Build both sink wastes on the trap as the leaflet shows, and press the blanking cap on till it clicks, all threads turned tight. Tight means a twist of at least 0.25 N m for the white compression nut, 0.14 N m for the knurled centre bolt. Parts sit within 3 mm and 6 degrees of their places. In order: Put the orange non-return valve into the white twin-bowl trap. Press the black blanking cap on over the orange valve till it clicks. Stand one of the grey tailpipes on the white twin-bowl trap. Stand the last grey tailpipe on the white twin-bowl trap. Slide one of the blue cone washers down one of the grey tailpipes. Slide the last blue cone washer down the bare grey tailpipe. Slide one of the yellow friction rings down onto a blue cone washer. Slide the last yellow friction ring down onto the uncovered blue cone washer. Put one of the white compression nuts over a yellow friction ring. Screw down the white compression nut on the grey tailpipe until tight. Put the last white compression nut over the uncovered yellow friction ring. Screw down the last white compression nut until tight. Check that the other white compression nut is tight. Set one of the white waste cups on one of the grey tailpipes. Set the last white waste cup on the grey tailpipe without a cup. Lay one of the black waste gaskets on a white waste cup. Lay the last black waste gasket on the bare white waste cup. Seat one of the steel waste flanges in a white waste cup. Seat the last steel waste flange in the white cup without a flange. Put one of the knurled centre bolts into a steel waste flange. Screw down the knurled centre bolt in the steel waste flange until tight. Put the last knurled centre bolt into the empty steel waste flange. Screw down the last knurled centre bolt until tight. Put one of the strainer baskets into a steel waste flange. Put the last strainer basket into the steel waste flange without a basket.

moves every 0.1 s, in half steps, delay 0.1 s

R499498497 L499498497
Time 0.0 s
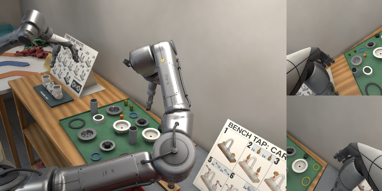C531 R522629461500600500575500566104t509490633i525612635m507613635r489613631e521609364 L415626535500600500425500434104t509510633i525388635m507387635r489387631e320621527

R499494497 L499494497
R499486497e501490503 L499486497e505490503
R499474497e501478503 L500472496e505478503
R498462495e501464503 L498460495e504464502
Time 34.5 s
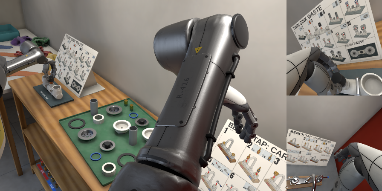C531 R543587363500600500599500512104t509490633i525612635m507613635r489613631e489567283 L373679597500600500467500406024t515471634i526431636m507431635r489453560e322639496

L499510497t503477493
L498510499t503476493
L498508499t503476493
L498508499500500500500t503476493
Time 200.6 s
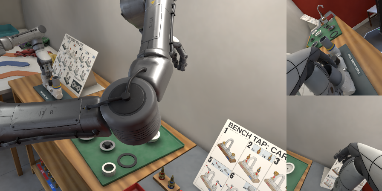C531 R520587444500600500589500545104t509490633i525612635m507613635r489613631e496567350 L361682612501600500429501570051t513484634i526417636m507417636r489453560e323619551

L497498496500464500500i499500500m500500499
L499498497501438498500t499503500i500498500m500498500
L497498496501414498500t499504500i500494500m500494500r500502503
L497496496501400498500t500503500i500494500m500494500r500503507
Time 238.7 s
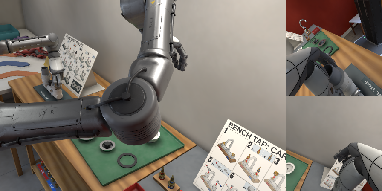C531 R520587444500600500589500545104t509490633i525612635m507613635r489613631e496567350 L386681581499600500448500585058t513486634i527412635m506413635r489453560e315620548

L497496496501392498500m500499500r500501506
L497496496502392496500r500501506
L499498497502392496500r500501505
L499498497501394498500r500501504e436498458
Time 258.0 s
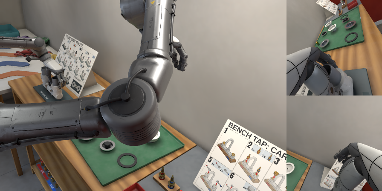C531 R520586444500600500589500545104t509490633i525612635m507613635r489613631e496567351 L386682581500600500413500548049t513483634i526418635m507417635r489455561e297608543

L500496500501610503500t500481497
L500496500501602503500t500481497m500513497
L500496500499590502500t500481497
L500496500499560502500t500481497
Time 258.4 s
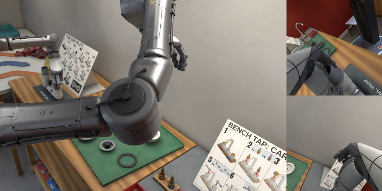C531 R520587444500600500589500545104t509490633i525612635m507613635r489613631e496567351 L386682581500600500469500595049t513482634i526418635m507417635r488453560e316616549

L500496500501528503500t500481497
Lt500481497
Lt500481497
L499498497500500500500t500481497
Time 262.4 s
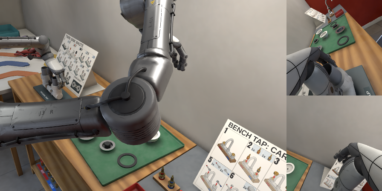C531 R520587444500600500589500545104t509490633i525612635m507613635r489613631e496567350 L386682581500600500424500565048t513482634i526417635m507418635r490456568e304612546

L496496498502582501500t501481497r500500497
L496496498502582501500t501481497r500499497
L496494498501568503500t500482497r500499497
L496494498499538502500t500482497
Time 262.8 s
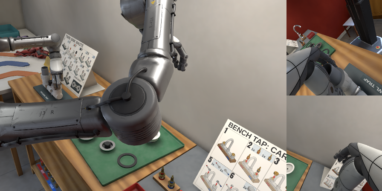C531 R520587444500600500589500545104t509490633i525612635m507613635r489613631e496567350 L386682581501600500473500596048t513482634i526417635m506418635r490456564e319617550

Lt500481497r499499498
Lt500481497
Lt500481497r500499499
L497496496500500500500t500481497m500511498r500499499
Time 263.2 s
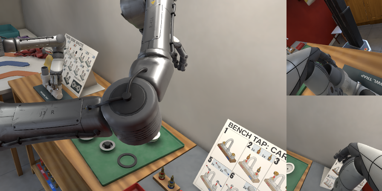C531 R520587444500600500589500545104t509490633i525612635m507613635r489613631e496567350 L386682581500600500490500599048t513482634i526417635m506418635r489455561e323617551

Lt500481497
Lt500481496
Lt500481496
L497498496500500500500t500481496
Lt500481497
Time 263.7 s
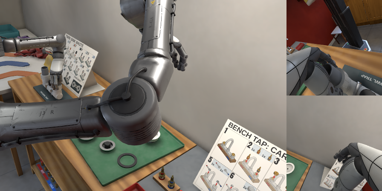C531 R520587444500600500589500545104t509490633i525612635m507613635r489613631e496567350 L386682581500600499491501600048t513482634i526417635m506418636r489454560e323617551

Lt500481497
Lt500480496
Lt500484498i499509499m500508498
L498496499502496501500t500494499i500504499m500503499
L497496501502494501500t500501500i500499500m500499500
L496496500502490501500
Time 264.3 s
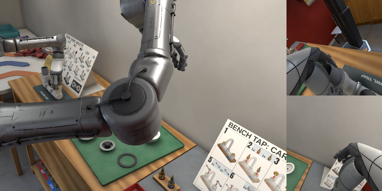C531 R520587444500600500589500545104t509490633i525612635m507613635r489613631e496567350 L386682581500600500490500600049t513483634i526417635m506418636r489454560e323618551

L496496498502486501500t500501500
L498496499500464500500t500501500i499500500m500501500
L498498499500440500500t500503500i500498500m500499500
L498498499501426498500t499506500i500494500m500494500r500501503
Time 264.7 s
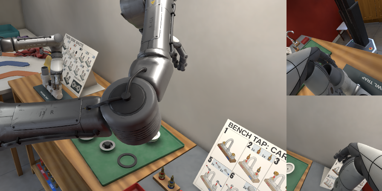C531 R520587444500600500589500545104t509490633i525612635m507613635r489613631e496567350 L386682581499600500472500596053t513484634i526415636m506415636r489454560e321617551

L499496497501420498500t499504500m500494499r500501506
L499496497501418498500t500502500r500501507
L499496497501420498500t500499500i499500500m500499499r500501506e431476476
L499498497501422498500i500501500m500501500r500501505
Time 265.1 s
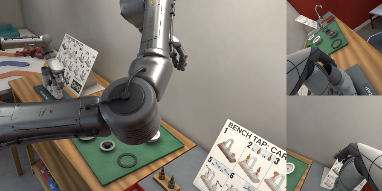C531 R520586444500600500589500545104t509490633i525612635m507613635r489613631e496567350 L386682581499600500425499567063t512489634i526410636m506409635r489455566e307614546

L500498496501420498500r500501504
L498498495501422498500
L497496496502428496500t500498500i500501500m500501500
L500494496500448496500t501495500i500505500m500504500
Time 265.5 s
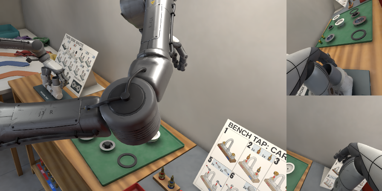C531 R520587444500600500589500545104t509490633i525612635m507613635r489613631e496567350 L386682581498600500402498518061t512488634i526411636m506410635r489456571e294607542

L503494495500472496500m500505500e489482496
Lt501496500i500505500m500505500
L499498497t500501500i500505500m500505500
L499498497501506498500i500505500m500505500
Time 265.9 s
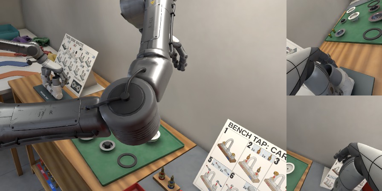C531 R520587444500600500589500545104t509490633i525612635m507613635r489613631e496567351 L386682581499600499400499499053t513484634i526416636m506415635r489456571e291602540

L497498496500516500500i500501500m500505500
L497498496500534500500t500495500i499502500m500501500
L497498496500552500500t501487499i499506499m500504499r500500498
L497498496500568500500t501480497i499510498m500508497r500500497
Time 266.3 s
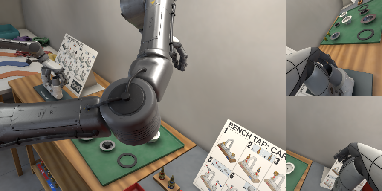C531 R520587444500600500589500545104t509490633i525612635m507613635r489613631e496567350 L386682581500600500401500517051t513484634i525416636m506418636r489456571e292604541

L497498496500576500500t501480497i499512498m500510497r500500497
L499496497500580500500t501480497i499513498m500512497r500500497
L499496497499582502500t501481497r500500497
L497496496499580502500t501481496i499513498r500500497
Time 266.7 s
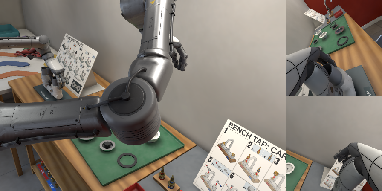C531 R520587444500600500589500545104t509490633i525612635m507613635r489613631e496567350 L386682581500600500425500566049t513482634i525417635m506418635r489456567e302612545

L496496498501580503500t501480496r500499497
L496496498502580501500t501480496m501511497r500499497
L496496498502578501500t500481496r500499497
L496496498501552503500t500481497r500499497
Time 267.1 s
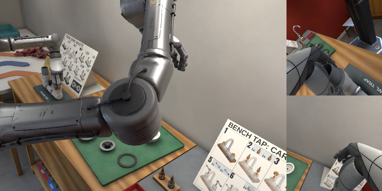C531 R520587444500600500589500545104t509490633i525612635m507613635r489613631e496567350 L386682581501600500473500596049t513482634i525416635m506418635r489455563e317617550

L496496498501522503500t500481497
Lt500481497r500499498
Lt500481497r500499499
L497498496500500500500t500480496
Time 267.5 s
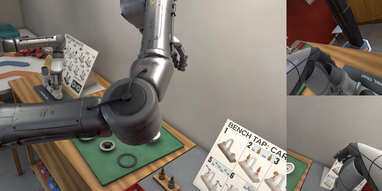C531 R520587444500600500589500545104t509490633i525612635m507613635r489613631e496567350 L386682581500600500489500599049t513482634i525416636m506418635r489454560e323618551

Lt500480496
Lt500480496m501510497
Lt500480496
L499498497500500500500t499480496
Lt499480496
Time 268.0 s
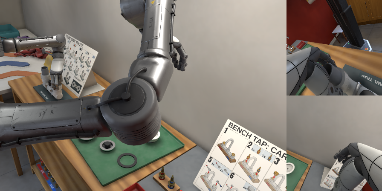C531 R520587444500600500589500545104t509490633i525612635m507613635r489613631e496567350 L387682581500600500488500599049t513482634i525416635m506418635r489454560e323618551

Lt499481496
Lt499481496
Lt499481496
L499498497500500500500t499480497i500513498
Lt499480497
Lt499480497
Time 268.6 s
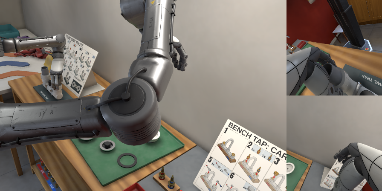C531 R520587444500600500589500545104t509490633i525612635m507613635r489613631e496567350 L387682581500600500487500599049t513482634i525416635m506418635r489454560e323618551

Lt499480496
Lt499488498i499508499m500506498
Lt500498500i500501500m500501500
Lt500501500i500499500m500499500
hold
Lt500501500i500499500m500499500
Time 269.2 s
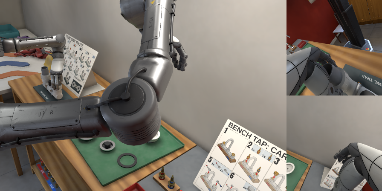C531 R520587444500600500589500545104t509490633i525612635m507613635r489613631e496567350 L387682581500600500486500599051t513484634i526415636m506417635r489454560e323618551

Lm500499500
Lt499504500i500496500m500496500
Lt499506500i500493500m500491500r500502504
Lt499505500i500495500m501493500r500503507
Lt500502500i500498500r500503507
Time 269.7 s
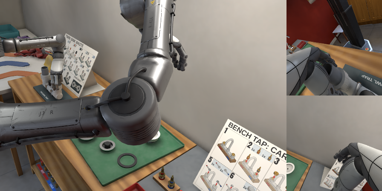C531 R520587444500600500589500545104t509490633i525612635m507613635r489613631e496567350 L387682581500600499487501599063t512489634i526409636m506410635r489455562e323618551

Lr500501506
Lr500500504
Lm500501500r500500503
hold
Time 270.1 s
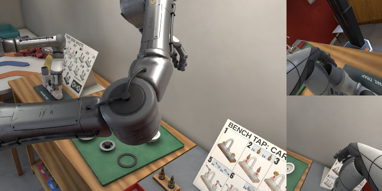C531 R520587444500600500589500545104t509490633i525612635m507613635r489613631e496567350 L387682581500600499487501599065t512489634i526408636m507408635r489457570e323618551

hold
hold
hold
L497496496502504501500
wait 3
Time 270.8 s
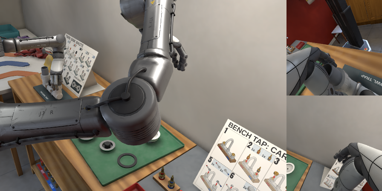C531 R520587444500600500589500545104t509490633i525612635m507613635r489613631e496567350 L386682581499600500489500599065t512489634i526408636m507409635r489457571e323618551

hold
Le510524494
Le513542489
hold
Le509518496
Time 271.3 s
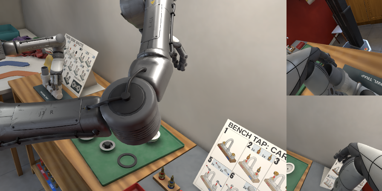C531 R520587444500600500589500545104t509490633i525612635m507613635r489613631e496567350 L386682581500600500489500599065t512489634i526408636m507409635r489457571e324622550

hold
hold
hold
L496484498
